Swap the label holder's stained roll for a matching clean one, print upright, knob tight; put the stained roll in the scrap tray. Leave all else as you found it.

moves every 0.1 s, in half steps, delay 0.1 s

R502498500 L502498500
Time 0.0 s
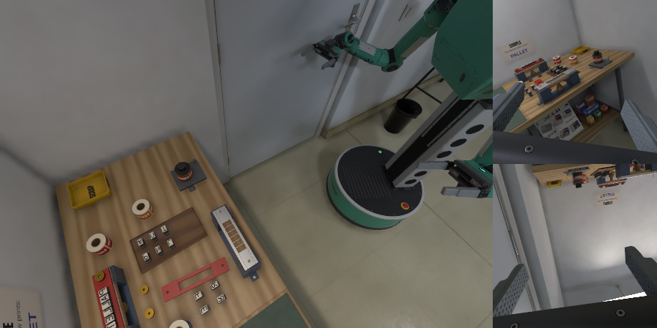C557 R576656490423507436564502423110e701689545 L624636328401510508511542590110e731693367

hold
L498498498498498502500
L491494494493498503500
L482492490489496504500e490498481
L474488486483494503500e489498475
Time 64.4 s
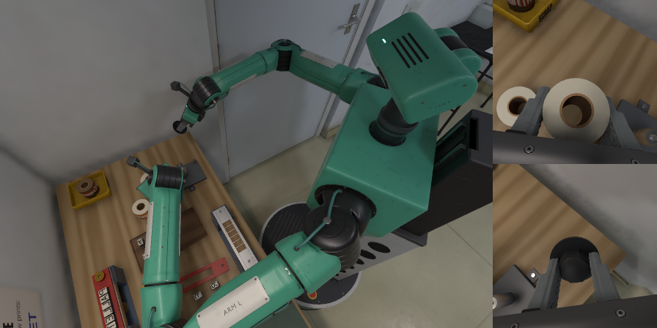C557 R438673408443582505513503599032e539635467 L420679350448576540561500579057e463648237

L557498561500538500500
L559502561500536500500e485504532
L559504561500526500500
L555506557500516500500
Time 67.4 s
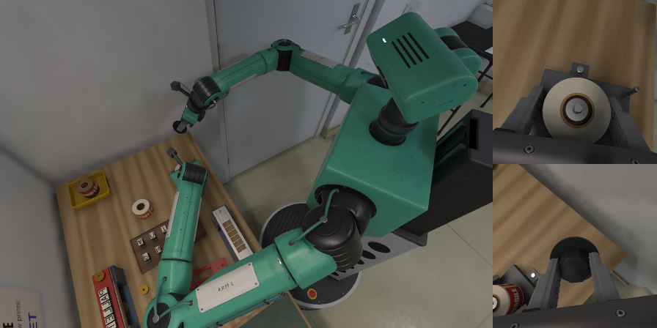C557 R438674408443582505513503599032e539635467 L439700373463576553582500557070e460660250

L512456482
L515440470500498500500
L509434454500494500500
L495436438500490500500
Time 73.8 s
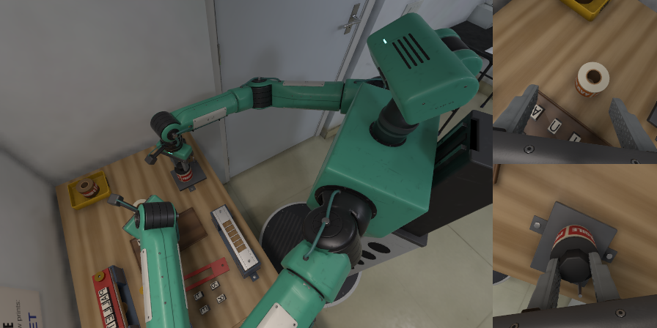C557 R442687370499600500409499542032e515647426 L418673316445577532550500587081e481636212

hold
R502498500500500500500
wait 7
R502498500500500500511
R502500502498492500500
R502500502498454500500
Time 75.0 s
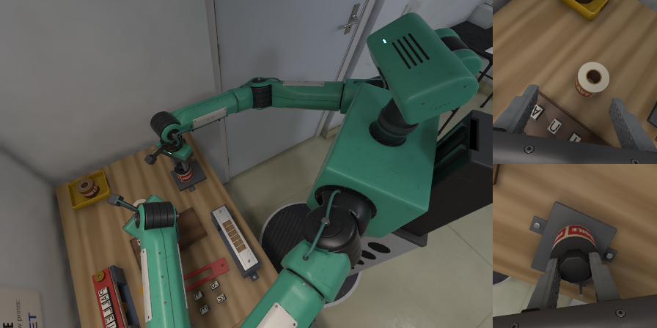C557 R442687370499600500409499542042e515647426 L418673317445577532550500587081e481636212

R504498502500412500500
R504496500500388502500
R504498500500384502500
R502498500500384502500
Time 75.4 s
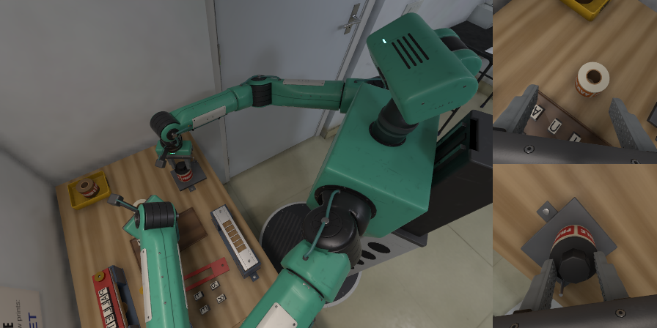C557 R442687370500600500400500491043e515645427 L418673316445577532550500587081e481636212

R502498500500384502500
R502498500500384502500
R502496502500384502500
R502496500500384502500
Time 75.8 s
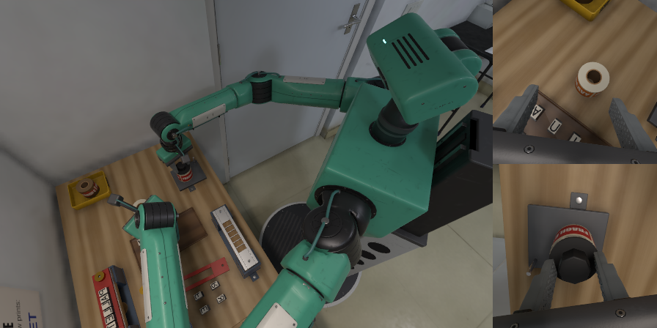C557 R442687370500600500440500420043e515642427 L418673316445577532550500587081e481636212

R504498500500384502500e498494498
R504498500500384502500
R504498502500384502500
R502498502500384502500
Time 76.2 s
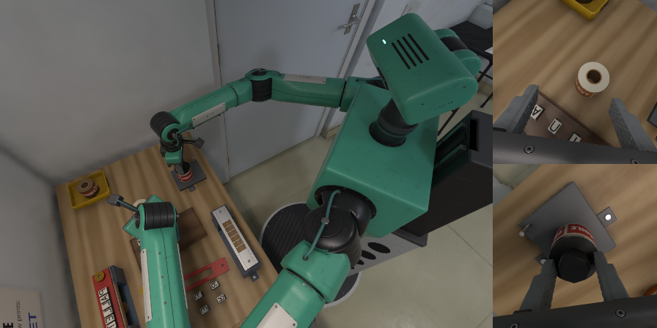C557 R442687370500600500519500402043e515639428 L418673316445577532550500587081e481636212

R502498500500384502500
R502498500500384500500
R504498500500384500500
R502496502500386502500
